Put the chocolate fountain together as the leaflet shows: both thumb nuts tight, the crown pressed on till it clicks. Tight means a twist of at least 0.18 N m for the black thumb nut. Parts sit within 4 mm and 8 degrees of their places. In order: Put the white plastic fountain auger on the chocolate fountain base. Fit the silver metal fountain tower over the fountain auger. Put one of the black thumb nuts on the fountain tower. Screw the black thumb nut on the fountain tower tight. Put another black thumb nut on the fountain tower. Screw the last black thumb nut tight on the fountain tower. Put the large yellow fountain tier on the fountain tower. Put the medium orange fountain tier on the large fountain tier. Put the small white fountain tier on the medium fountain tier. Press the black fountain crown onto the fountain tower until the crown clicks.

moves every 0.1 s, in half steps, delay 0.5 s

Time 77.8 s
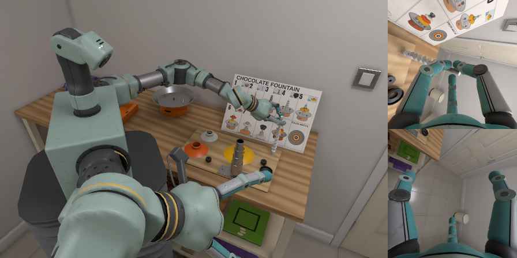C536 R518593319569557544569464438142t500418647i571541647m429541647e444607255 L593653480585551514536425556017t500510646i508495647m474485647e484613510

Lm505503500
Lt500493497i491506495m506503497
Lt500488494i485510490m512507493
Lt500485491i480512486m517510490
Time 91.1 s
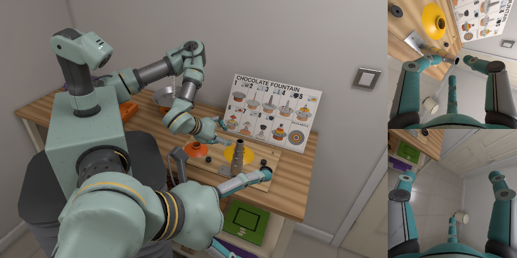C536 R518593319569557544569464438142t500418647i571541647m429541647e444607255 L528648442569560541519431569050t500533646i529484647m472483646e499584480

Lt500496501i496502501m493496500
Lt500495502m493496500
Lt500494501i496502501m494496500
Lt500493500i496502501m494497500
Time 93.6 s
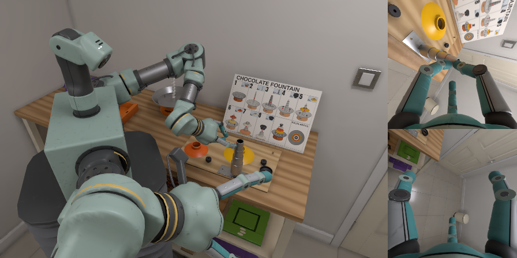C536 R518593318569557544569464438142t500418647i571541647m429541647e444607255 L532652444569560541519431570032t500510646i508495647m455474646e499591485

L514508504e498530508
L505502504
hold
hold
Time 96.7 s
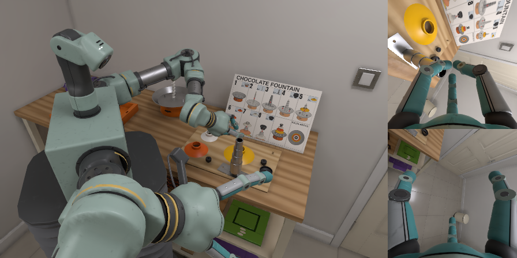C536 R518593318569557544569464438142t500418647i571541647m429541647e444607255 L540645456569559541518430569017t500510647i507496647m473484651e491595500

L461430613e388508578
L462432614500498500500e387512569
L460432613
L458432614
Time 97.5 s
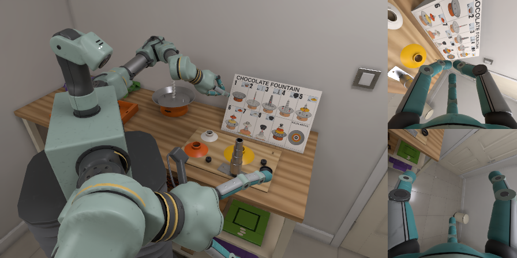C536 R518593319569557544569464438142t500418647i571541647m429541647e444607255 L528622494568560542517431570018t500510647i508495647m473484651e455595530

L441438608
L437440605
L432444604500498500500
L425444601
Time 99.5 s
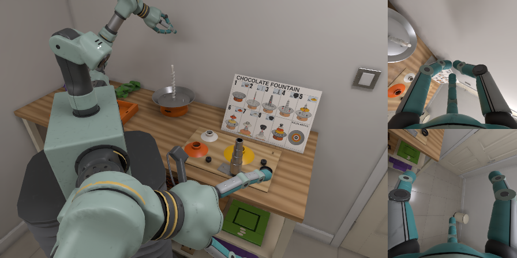C536 R518593319569557544569464438142t500418647i571541647m429541647e445607255 L471587578566560545515431571018t500510647i508495647m473484651e389605536

hold
hold
hold
L500496496
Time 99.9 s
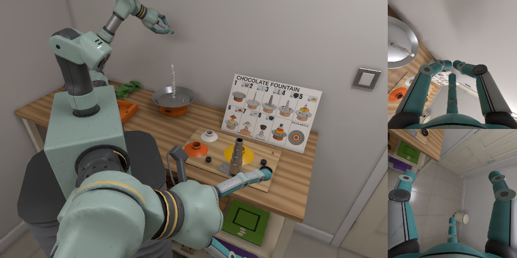C536 R518593319569557544569464438142t500418647i571541647m429541647e445607255 L468589583566559545514430570018t500510647i508495647m473484651e387606535

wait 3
L498498496
hold
L501498493
L512502475
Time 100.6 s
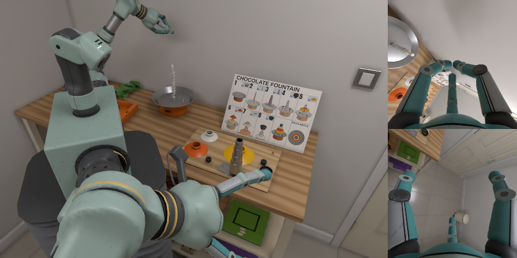C536 R518593319569557544569464438142t500418647i571541647m429541647e445607255 L468589582566559545514430570018t500510647i508495647m473484651e388606535

L529508452
L548516426500502500500
L560522405
L567524394500504500500
L570526391
L571526388500504500500
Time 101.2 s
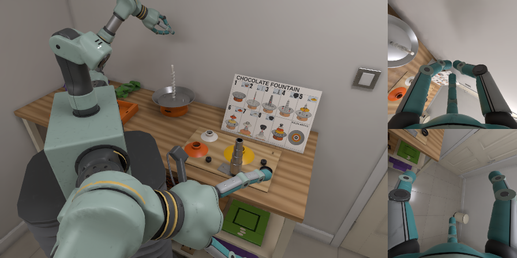C536 R518593319569557544569464438142t500418647i571541647m429541647e445607255 L471590579566559546514430570018t500510647i508495647m473484651e387606535

L568528387500504500500
L564530385499504498500
L560532385499504498500e562486509
L554534383e567480509
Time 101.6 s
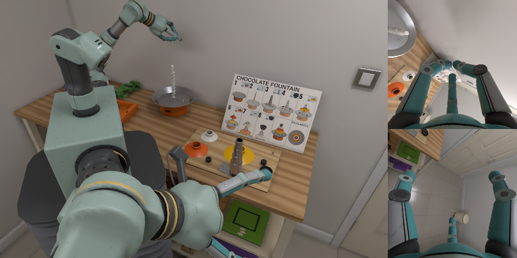C536 R518593319569557544569464438142t500418647i571541647m429541647e445607255 L482594563567559545515430570018t500510647i508495647m473484651e390605536

L550536383500504500500
L546540381
L546542381498504501500
L556544390498504501500
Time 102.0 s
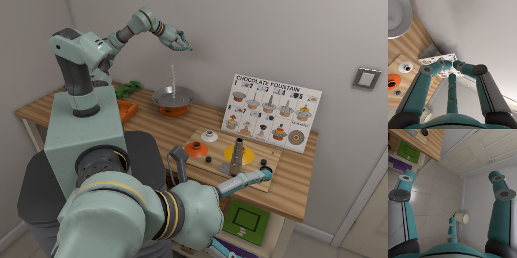C536 R518593319569557544569464438142t500418647i571541647m429541647e445607255 L494600543568559544516430570018t500510647i508495647m473484651e400604538

L565544398
L574546402500504500500
L577546403
L572544399500504500500
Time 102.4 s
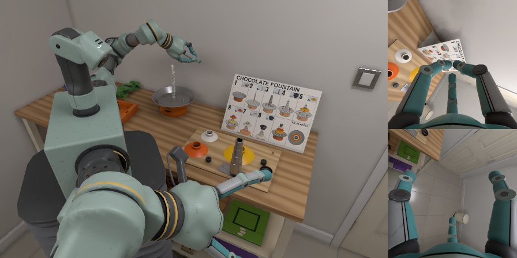C536 R518593319569557544569464438142t500418647i571541647m429541647e444607255 L503606523569559542517430569018t500510647i508495647m473484651e414600540

L565544394
L554542386
L545542382499502498500
L534542379499504498500
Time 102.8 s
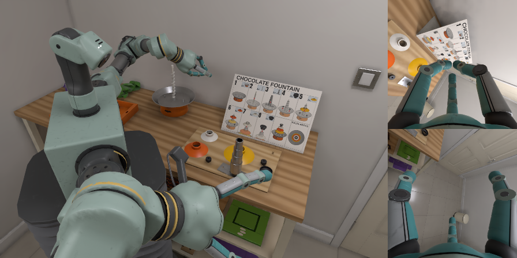C536 R518593319569557544569464438142t500418647i571541647m429541647e444607255 L516615506569559541519430569018t500510647i508495647m473484651e436597537

L524542377
L512544377500504500500
L505546376
L494548378
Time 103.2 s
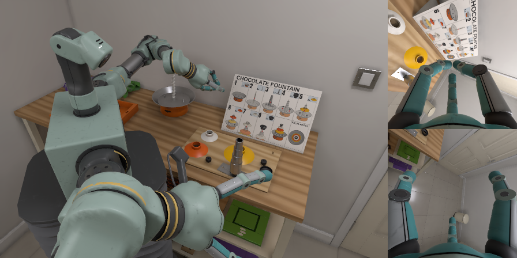C536 R518593319569557544569464438142t500418647i571541647m429541647e444607255 L526623487570559540520430569018t500510647i508495647m473484651e459593528

L487550381498502501500
L478556389498504501500e579482370
L476562406
L483564448
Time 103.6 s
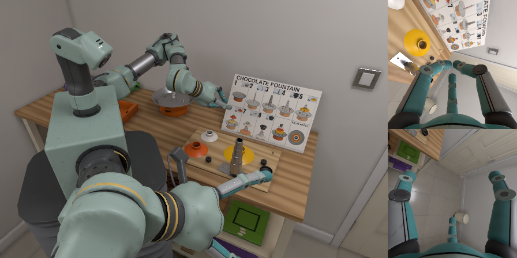C536 R518593319569557544569464438142t500418647i571541647m429541647e444607255 L530631466571559539521430568018t500510647i508495647m473484651e479585511

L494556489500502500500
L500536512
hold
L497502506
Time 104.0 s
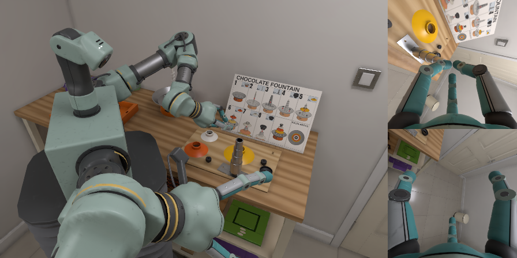C536 R518593318569557544569464438142t500418647i571541647m429541647e444607255 L528640446571559538522430568018t500510647i508495647m473484651e494580489

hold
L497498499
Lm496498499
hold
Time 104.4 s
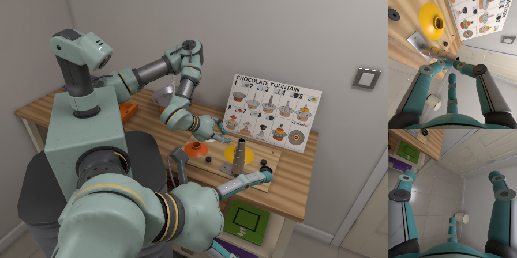C536 R518593319569557544569464438142t500418647i571541647m429541647e445607255 L528648445572559537523430568018t500510647i508495647m473484651e497585486

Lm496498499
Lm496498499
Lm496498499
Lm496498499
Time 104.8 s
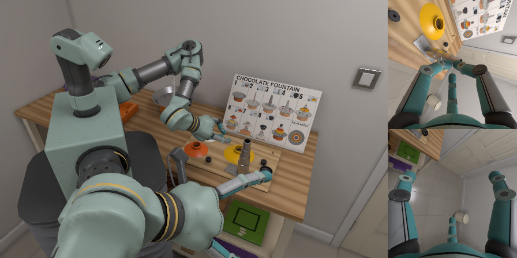C536 R518593318569557544569464438142t500418647i571541647m429541647e444607255 L528648444572559537523430568018t500510647i508495647m473484651e497585486

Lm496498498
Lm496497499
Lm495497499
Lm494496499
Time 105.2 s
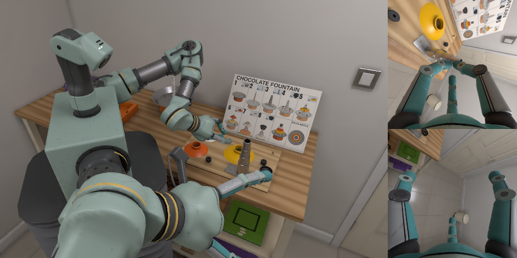C536 R518593319569557544569464438142t500418647i571541647m429541647e444607255 L528648445572559537523430568022t500510647i508495647m468482649e497585486

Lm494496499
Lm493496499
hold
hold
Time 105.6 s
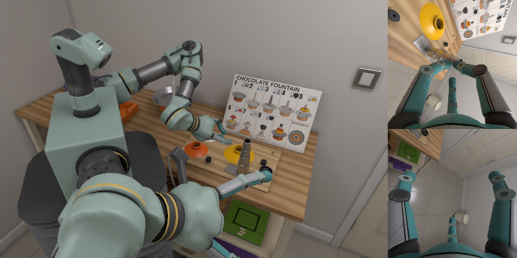C536 R518593319569557544569464438142t500418647i571541647m429541647e444607255 L528648444572559537523430568025t500510647i508495647m463479648e497585486

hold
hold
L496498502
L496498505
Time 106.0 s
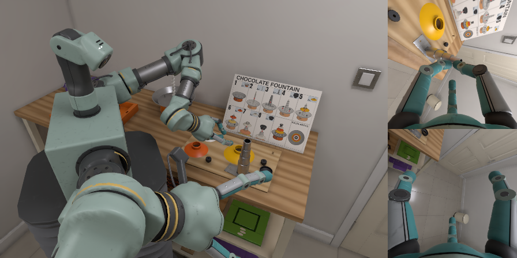C536 R518593319569557544569464438142t500418647i571541647m429541647e444607255 L528648445572559537523430568031t500510647i508495647m456474647e497585486

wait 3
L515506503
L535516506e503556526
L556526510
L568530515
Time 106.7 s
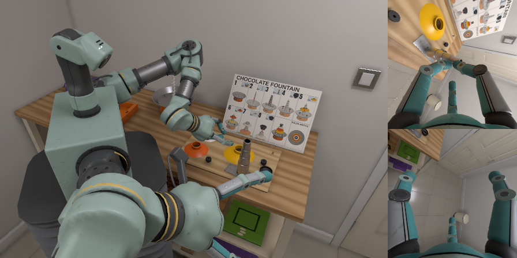C536 R518593319569557544569464438142t500418647i571541647m429541647e444607255 L528648445572559537523430568032t500510647i508495647m455474647e496585487

L570532516
L567530513
L553528510
L542522509
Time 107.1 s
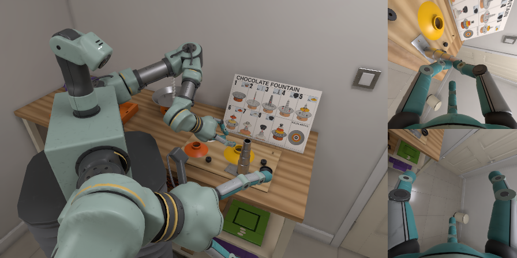C536 R518593318569557544569464438142t500418647i571541647m429541647e444607255 L533651445571559537523430568032t500510647i508495647m455474647e497592490

L529518507
L522514506e496534509
L512510505e497528504
hold
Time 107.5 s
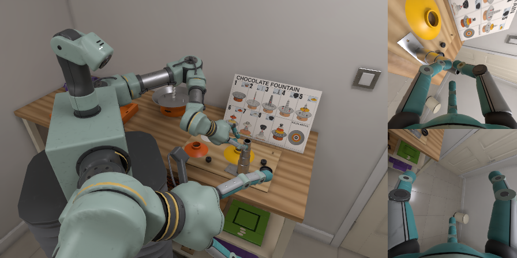C536 R518593319569557544569464438142t500418647i571541647m429541647e444607255 L545656448571560537523430568032t500510647i508495647m455474647e496606494

hold
hold
hold
hold
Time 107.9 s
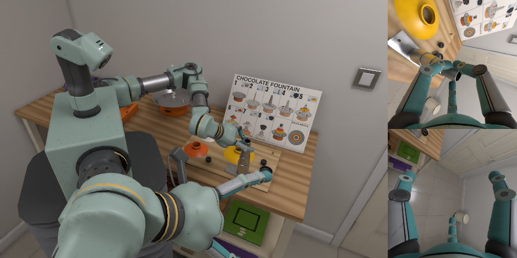C536 R518593319569557544569464438142t500418647i571541647m429541647e444607255 L550660449571559537523430568032t500510647i508495647m455474647e496611495

Lt500495500i495503500m504503500
hold
Lt500495500i499501499m504502500
Lm504502500
Lm504502500
Lm504502500
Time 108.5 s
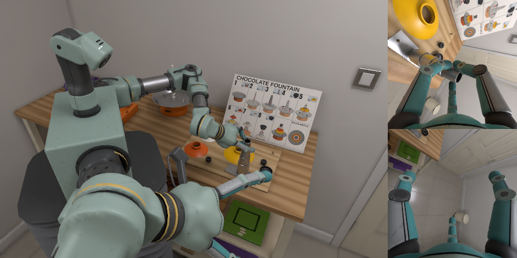C536 R518593319569557544569464438142t500418647i571541647m429541647e444607255 L550660449572559537523430568031t500509647i508495647m455474647e496612495

Lm504502500
Lm504502500
Lm504503500
Lm504503500
Lt500495497i495504497m504502499
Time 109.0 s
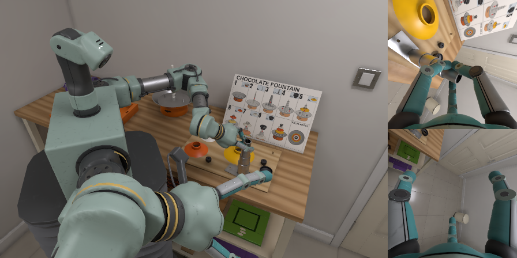C536 R518593319569557544569464438142t500418647i571541647m429541647e444607255 L550660449572559537523430568024t500506647i508494647m462478647e496612495

Lt500488493i486509491m514508496
Lt500481488i479513484m523513492
Lt500480488i477515482m525515491
Lt500481488
hold
Lm524514491
hold
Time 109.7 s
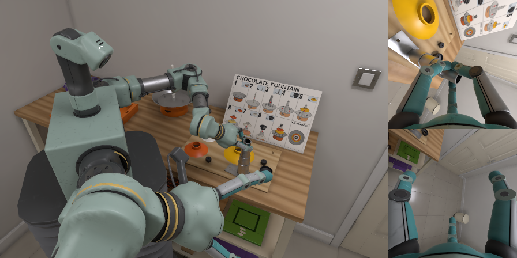C536 R518593319569557544569464438142t500418647i571541647m429541647e444607255 L550660449572559537523430568018t500504646i506495646m466480646e496612495

L496494502
L496490502
L496482502
L498472501
L498462501
L497454499
L496452500
L496454500
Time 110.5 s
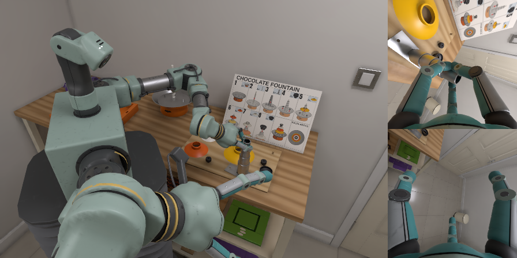C536 R518593319569557544569464438142t500418647i571541647m429541647e444607255 L550659449571559537523430568017t500503646i506495646m467480646e496611495

L496466502
L496480502
L496490502
hold
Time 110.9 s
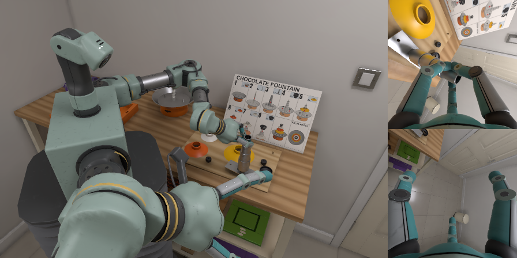C536 R518593319569557544569464438142t500418647i571541647m429541647e444607255 L550653449572559537523430568017t500503646i506495646m467480646e495606495

hold
hold
L496484502
L496470502
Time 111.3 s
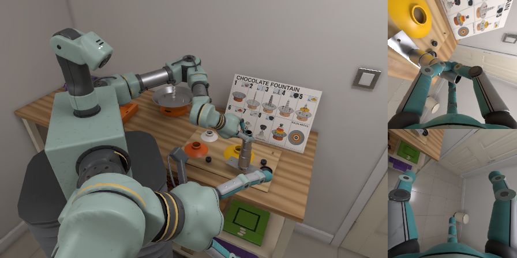C536 R518593319569557544569464438142t500418647i571541647m429541647e444607255 L550649449572559537523430568017t500503646i506495646m467480646e495602495

L494450506
L492438514
L483430539497498499500
L475430566498496501500e454466557
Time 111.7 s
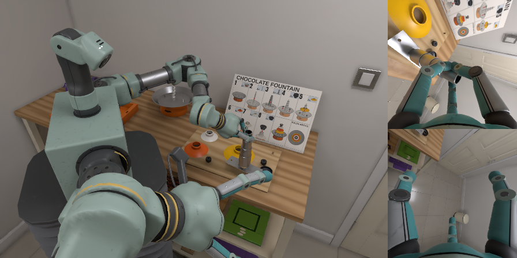C536 R518593319569557544569464438142t500418647i571541647m429541647e444607255 L550648449572559537523430568017t500503646i506495646m467480646e495602495

L465430594500494500500
L460430609500494500500
L457430617
L455430618500494500500
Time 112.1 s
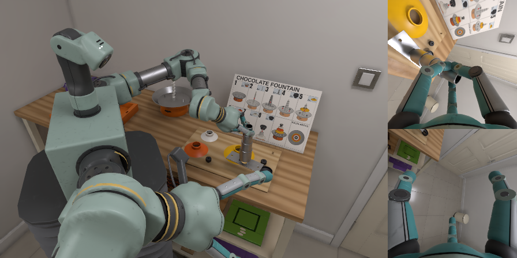C536 R518593319569557544569464438142t500418647i571541647m429541647e444607255 L549639451572559537523430568017t500503646i506495646m467480646e493595498

L455432621
L455432621500494500500e397506577
L455434621500494500500
L452436620
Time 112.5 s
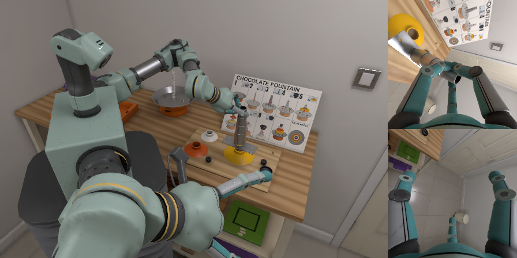C536 R518593319569557544569464438142t500418647i571541647m429541647e444607255 L543628468570560539521431569017t500503646i506495646m467480646e480590512

L450438621500494500500
L446438621501494497500
L442440619501494497500
L437442617502494499500
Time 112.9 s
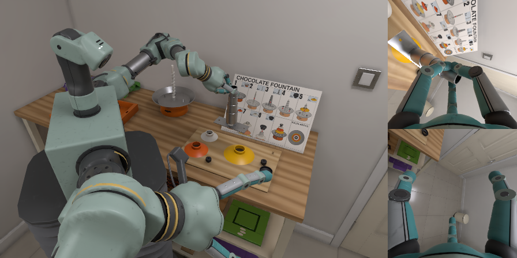C536 R518593319569557544569464438142t500418647i571541647m429541647e444608255 L536617489569560541519431570017t500503646i506495646m467480646e462590526

L433444615500494500500
L429444612500494500500
L423448609500494500500
L417450607500494500500
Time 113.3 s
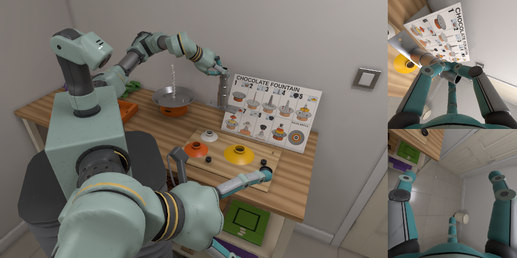C536 R518593319569557544569464438142t500418647i571541647m429541647e444608255 L527607509568559543516430570017t500503646i506495646m467480646e443592534

L411454604500494500500
L406456602
L401460598500494500500
L399464594
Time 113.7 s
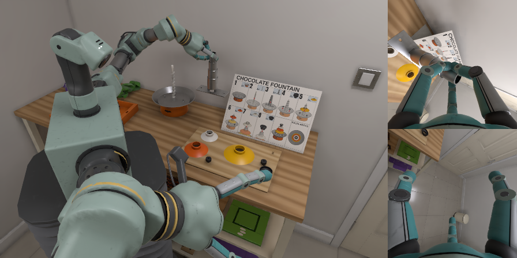C536 R518593319569557544569464438142t500418647i571541647m429541647e444607255 L515598529566560545514430570017t500503646i506495646m467480646e426595538

L398468593500494500500
L399470594501494497500
L400476596502494499500
L406484595502494499500
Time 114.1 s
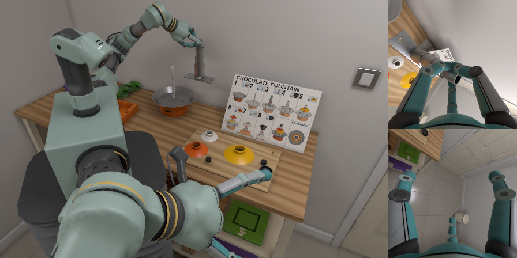C536 R518593319569557544569464438142t500418647i571541647m429541647e444607255 L500590547565560547513431571017t500503646i506495646m467480646e410598539

L421500589500494500500
L437512580
L453518567
L463514552
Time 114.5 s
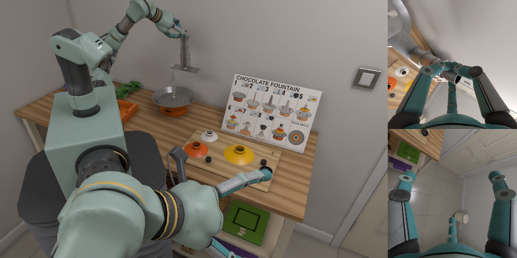C536 R518593319569557544569464438142t500418647i571541647m429541647e444607255 L483586563564559549510430571017t500503646i506495646m467480646e398602538

L476508531
hold
hold
hold
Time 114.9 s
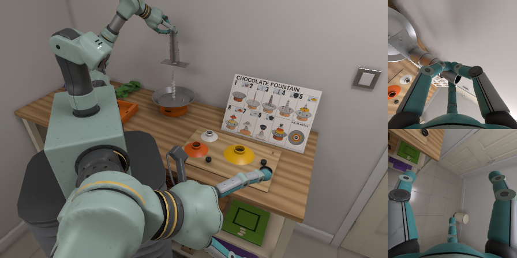C536 R518593319569557544569464438142t500418647i571541647m429541647e445607255 L471587578562560550508431572017t500503646i506495646m467480646e390605536

L498496496
hold
L498500496498498501500
L500506496495494503500
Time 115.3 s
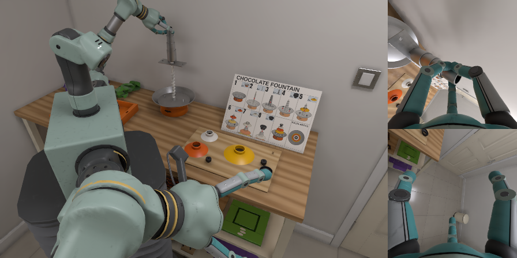C536 R518593319569557544569464438142t500418647i571541647m429541647e445607255 L468589582562560551508431571017t500503646i506495646m467480646e388606535

L502514495495492503500
L502524495
L498534496498498501500
L496540497
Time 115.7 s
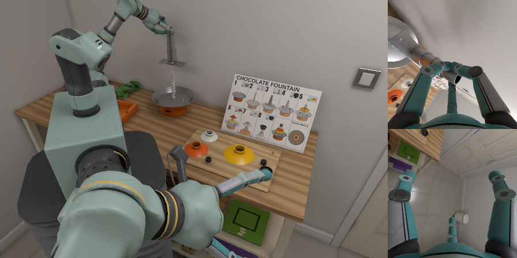C536 R518593319569557544569464438142t500418647i571541647m429541647e445607255 L468589582562560551508431572017t500503646i506495646m467480646e388606535

L496544497
L496546497
Re499500498 L498554496e471518489
L498562496
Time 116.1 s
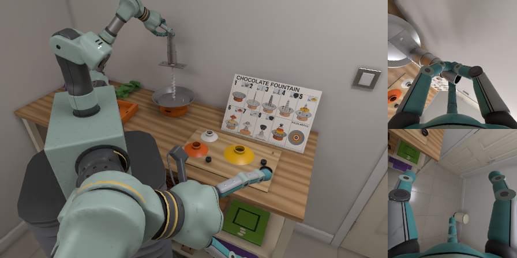C536 R518593319569557544569464438142t500418647i571541647m429541647e445607255 L469593582559562551507432573017t500503646i506495646m467480646e387607535

L498574496
L496582497
L496590497
L496592497e466520480
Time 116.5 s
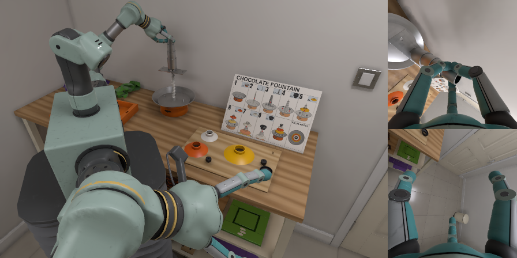C536 R518593319569557544569464438142t500418647i571541647m429541647e445607255 L468602582559562551507433574017t500503646i506495646m467480646e382609533

L498590496
L498588496
L499578498
L496562497
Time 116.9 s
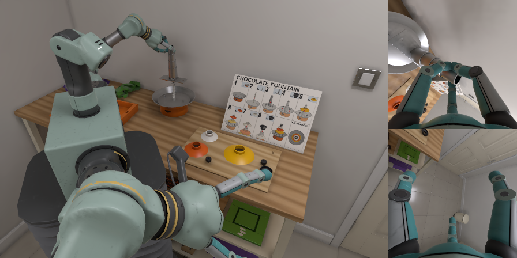C536 R518593319569557544569464438142t500418647i571541647m429541647e445607255 L468616582559562551507433574017t500503646i506495646m467480646e375612530

L498538496
L496520497
hold
hold
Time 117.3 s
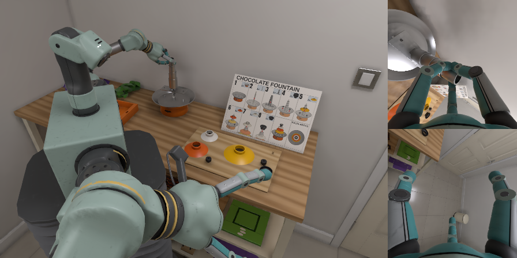C536 R518593319569557544569464438142t500418647i571541647m429541647e444607255 L468632582559562551507433574017t500503646i506495646m467480646e370614527

hold
L499494498
hold
L501494497
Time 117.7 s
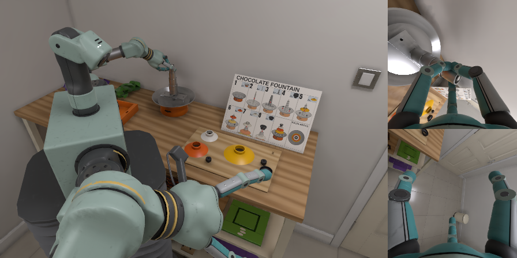C536 R518593319569557544569464438142t500418647i571541647m429541647e444607255 L468638582559562551507433574017t500503646i506495646m467480646e369615527

L500494496
L500494496
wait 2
L499502498499500503500
L502506499497500504500
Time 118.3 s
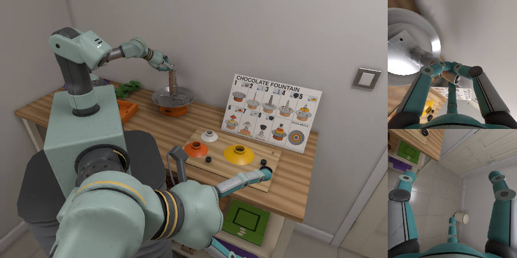C536 R518593319569557544569464438142t500418647i571541647m429541647e444607255 L468637582559562551507433574017t500503646i506495646m467480646e369615527

L502512499
L500516500
L497518499
L497518499
L498518496e496508497
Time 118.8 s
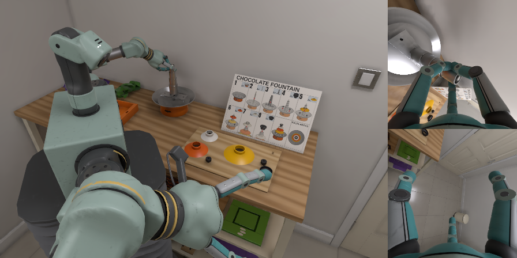C536 R518593319569557544569464438142t500418647i571541647m429541647e444607255 L469638582559563551508433574017t500503646i506495646m467480646e370615527

L498518496e496508497
L498510496e500506500
Le500500500
hold
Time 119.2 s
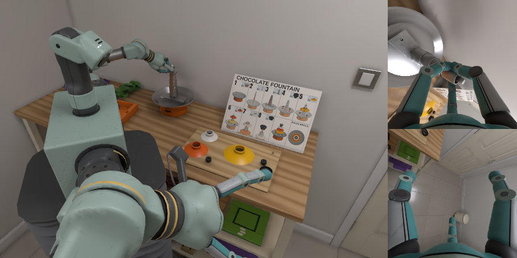C536 R518593319569557544569464438142t500418647i571541647m429541647e444607255 L469641582558564550508434574017t500503646i506495646m467480646e370614527

hold
hold
hold
hold
